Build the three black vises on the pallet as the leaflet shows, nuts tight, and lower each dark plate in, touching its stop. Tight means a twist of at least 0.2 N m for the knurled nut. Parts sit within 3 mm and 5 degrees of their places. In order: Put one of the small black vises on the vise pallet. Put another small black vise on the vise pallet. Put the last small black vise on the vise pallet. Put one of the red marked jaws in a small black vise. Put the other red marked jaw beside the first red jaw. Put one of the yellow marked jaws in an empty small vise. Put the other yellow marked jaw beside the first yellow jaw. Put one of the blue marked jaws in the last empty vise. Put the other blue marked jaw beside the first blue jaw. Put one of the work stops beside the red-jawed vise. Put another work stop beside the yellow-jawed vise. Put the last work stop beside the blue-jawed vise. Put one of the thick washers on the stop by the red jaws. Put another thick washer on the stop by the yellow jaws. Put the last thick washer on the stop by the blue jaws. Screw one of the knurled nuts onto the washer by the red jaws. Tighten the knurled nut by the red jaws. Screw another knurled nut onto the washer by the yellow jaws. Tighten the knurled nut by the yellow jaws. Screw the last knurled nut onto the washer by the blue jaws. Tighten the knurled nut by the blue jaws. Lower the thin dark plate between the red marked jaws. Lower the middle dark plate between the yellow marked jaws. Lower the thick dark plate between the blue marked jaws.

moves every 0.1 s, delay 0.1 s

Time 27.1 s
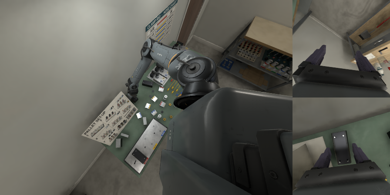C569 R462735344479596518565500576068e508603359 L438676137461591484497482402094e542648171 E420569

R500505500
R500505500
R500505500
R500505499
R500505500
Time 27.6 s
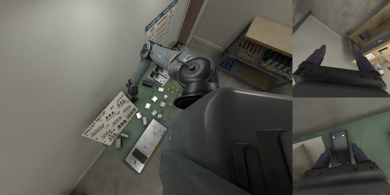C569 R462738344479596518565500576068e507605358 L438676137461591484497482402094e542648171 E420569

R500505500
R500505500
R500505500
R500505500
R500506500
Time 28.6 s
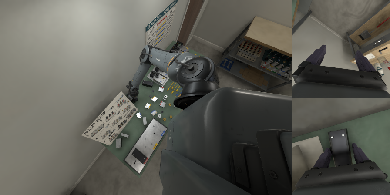C569 R462744344479596518565500576068e506610355 L438676137461591484497482402094e542648171 E420569

R500505500
R500505500
hold
hold
hold
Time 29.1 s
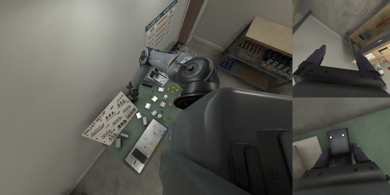C569 R462745344479596518565500576068e505611354 L438676137461591484497482402094e542648171 E420569

R500500500500500500460
R500500500500500500460
R500500500500500500460
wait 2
R500500500500500500460
R500500500500500500490
R500500500500500500490
R500497500500500500490
R500491500
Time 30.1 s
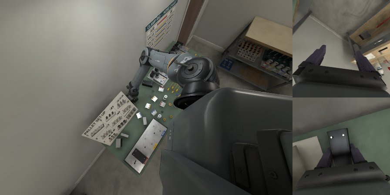C569 R462745344479596518565500576056e505611354 L438676137461591484497482402094e542648171 E420569

R501481500
R499467501
R502458498e511471521
R511450490e514470521
R522454481
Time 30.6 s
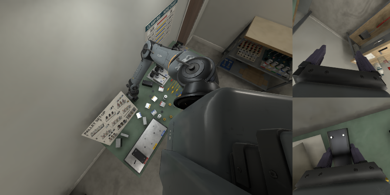C569 R464732342479596518565499576056e510600362 L438675137461591484497482402094e542648172 E420569

R531468474
R536481469
R538486464
R536487463
R534488462e502507497
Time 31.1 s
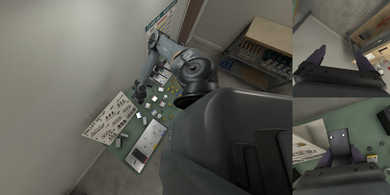C569 R483720326479596518565500576056e518597366 L438676137461591484497482402094e542648172 E420569

R532488460e497511493
R529487457499499500500
R527487456499498500500
R523487454
R520488452500499500500
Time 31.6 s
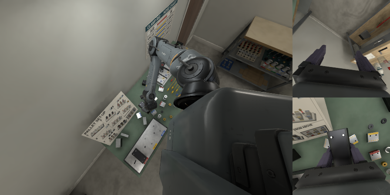C569 R500715303479596518564500577056e516607361 L438676137461591484497482402094e542648172 E420569

R516488450500498500500
R513487449500498500500
R510487450500498500500
R507488450500498500500
R503489450
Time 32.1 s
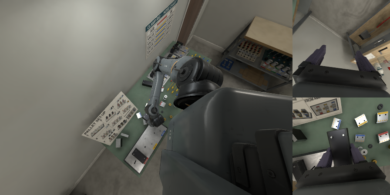C569 R507711275479596517561499579056e530631344 L438676137461591484497482402094e542648172 E420569

R500488449500499500500
R498488447499498500500
R496492448
R494502452
R495513460500499500500
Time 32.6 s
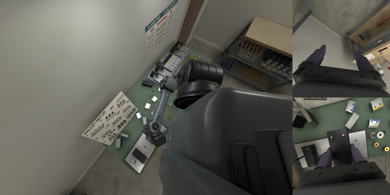C569 R506708247478596516559500581056e534646320 L438676137461591484497482402094e542648172 E420569

R497523473
R499530485
R500532494
R500528498
R500519500
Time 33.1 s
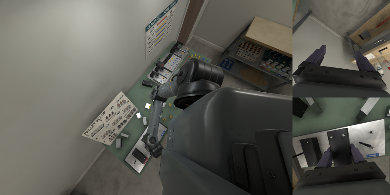C569 R505725236478596516559500581056e518646310 L438676137461591484497482402094e542648171 E420569

R501510500
R501502500
hold
R500494500500500501500
hold
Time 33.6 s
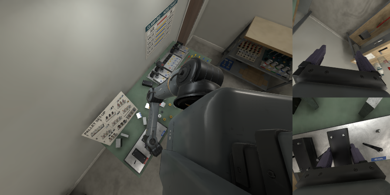C569 R505731236478596516559500581056e515645308 L438676137461591484497482402094e542648172 E420569

hold
hold
R500496500
R500497500
R500498500
R499499499
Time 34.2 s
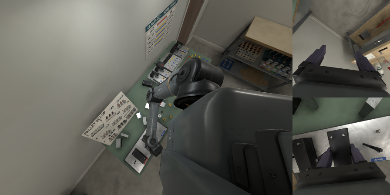C569 R505732236478596516559500581056e514645308 L438676137461591484497482402094e542648172 E420569

R500500499
R500500499
R501499500
R500499500
R500500499
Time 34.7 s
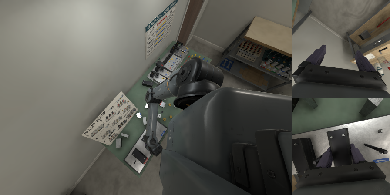C569 R505735236478596516559500581056e513645307 L438676137461591484497482402094e542648172 E420569

R500500499
R501499500
R500499500
R500500499
R500499499
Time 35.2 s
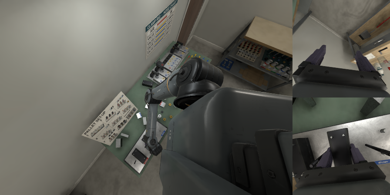C569 R505737236478596516559500581056e512645306 L438676137461591484497482402094e542648172 E420569

hold
R500495499
hold
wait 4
R500500500500500500515
R500500500500500500505
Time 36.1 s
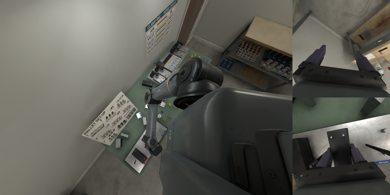C569 R504737236478596516559500581056e511645306 L438676137461591484497482402094e542648172 E420569

hold
hold
hold
hold
hold
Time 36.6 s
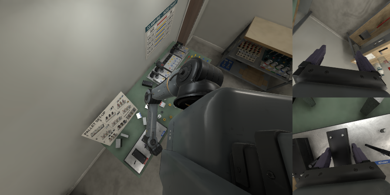C569 R504737236477596516559500581061e511645306 L438676137461591484497482402094e542648172 E420569

hold
R500497501
R500487501
R501475501
R502458500
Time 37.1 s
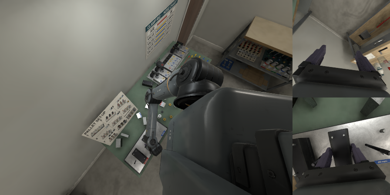C569 R504733236478596516558500581061e515645309 L438676137461591484497482402094e542648172 E420569

R500450508
R499459531500499500500
R499474552501497500507
R499489562501496501500
R499499562500496501500
